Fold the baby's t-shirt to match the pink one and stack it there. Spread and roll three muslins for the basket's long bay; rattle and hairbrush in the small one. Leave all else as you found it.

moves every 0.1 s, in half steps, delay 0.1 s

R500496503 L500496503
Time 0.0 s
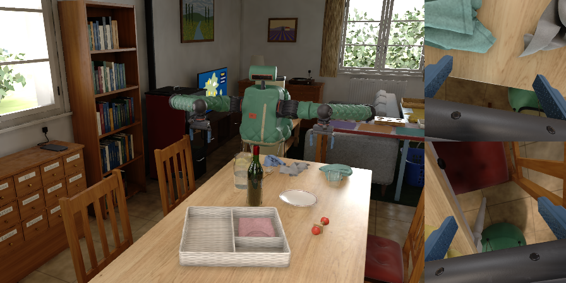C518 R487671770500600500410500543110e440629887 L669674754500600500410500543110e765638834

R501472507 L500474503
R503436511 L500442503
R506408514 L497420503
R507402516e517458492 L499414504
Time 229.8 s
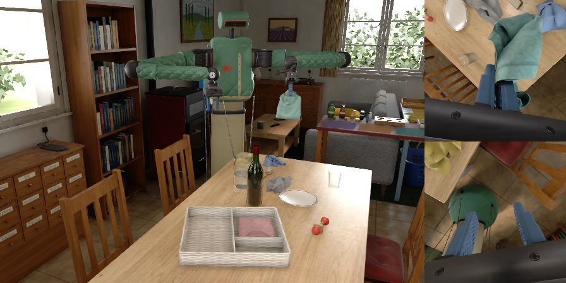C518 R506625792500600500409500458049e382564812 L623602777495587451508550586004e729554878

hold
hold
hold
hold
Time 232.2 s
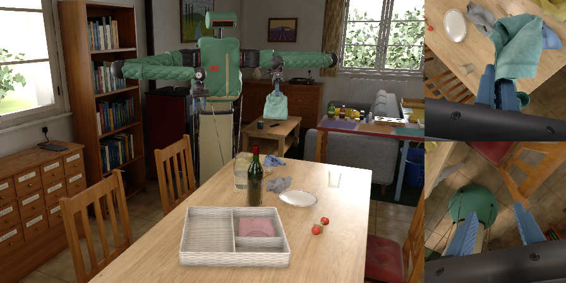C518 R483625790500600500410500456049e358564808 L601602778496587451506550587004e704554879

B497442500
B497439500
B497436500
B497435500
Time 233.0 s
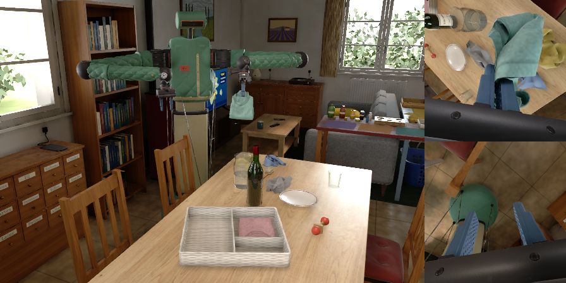C518 R431625787500600500410500456049e306564805 L548602775497587450506550587004e652554877

B497440500
B498444500
B498446500
B497451500
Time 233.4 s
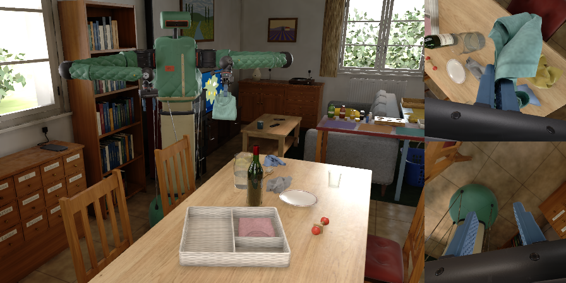C518 R405625785500600500410500456049e280564803 L522602773497587451506550587004e626554875

B498457500
B499462500
B499468500
B498475500
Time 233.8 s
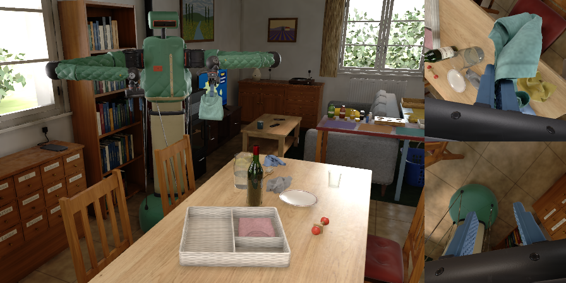C518 R385625784500600500410500456049e261564802 L503602772497587451506550587004e607554874

B499480500
B500488500
B500495500
hold
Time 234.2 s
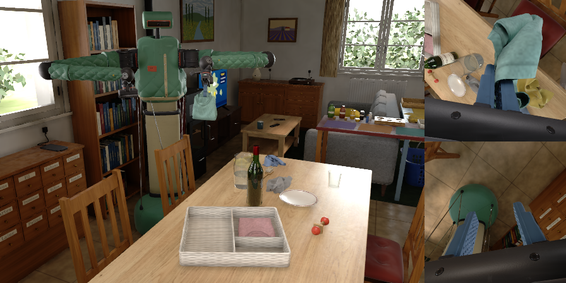C518 R376625784500600500410500456049e253564801 L494602772497587451506550587004e598554874

B502499500
B503498500
B505497500
B506496500
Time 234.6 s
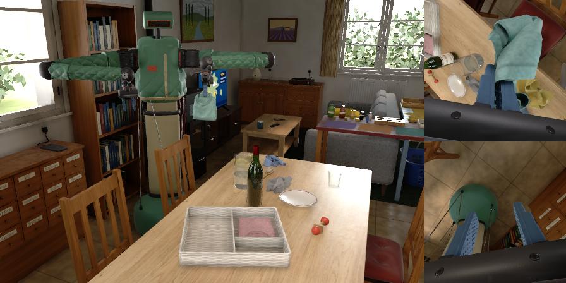C518 R377625783500600500410500456049e252564801 L495602771496587450506550587004e598554873

B508496500
B509495500
B511494500
B512493500
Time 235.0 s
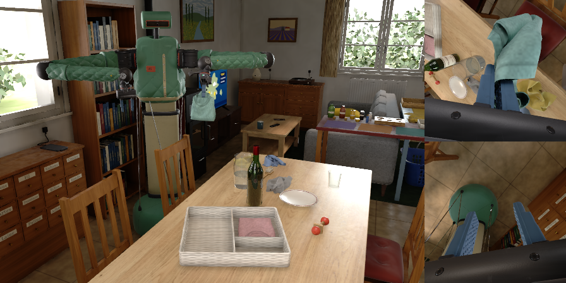C518 R374625780500600500410500456049e250564798 L492602768496587451506550587004e596554869

B514492500
B515491500
B516490499
B517489499
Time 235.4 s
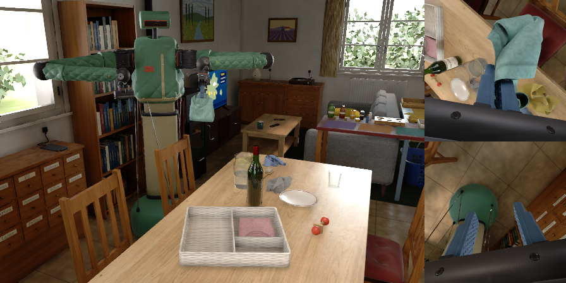C518 R372625774500600500410500456049e247564792 L490602762496587451506550587004e593554863

B519488500
B521488500
B522487499
B522486499
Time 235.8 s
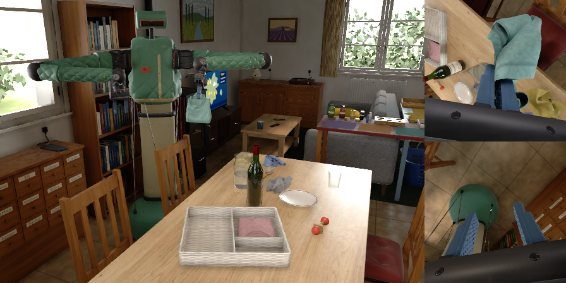C518 R368625765500600500410500456049e243564783 L485602753496587450506550587004e589554855

B524485500
B525485500
B526484499
B528483499
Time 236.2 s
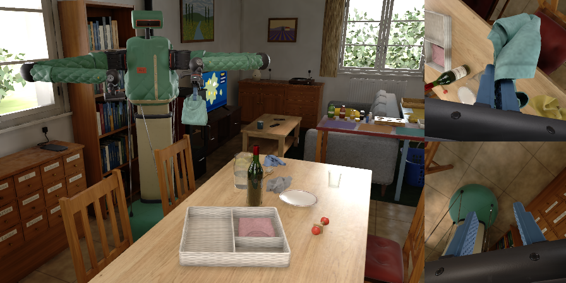C518 R362625755500600500410500456049e238564773 L480602742496587451506550587004e584554844

B529483500
B529482500
B530481499
B531481499
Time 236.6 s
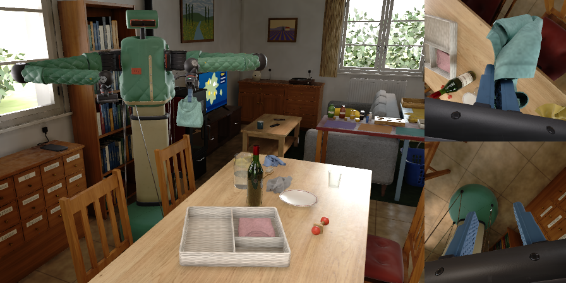C518 R357625743500600500410500456049e231564760 L474602731496587451506550587004e577554831

B533480499
B534480499
B534479499
B535478500
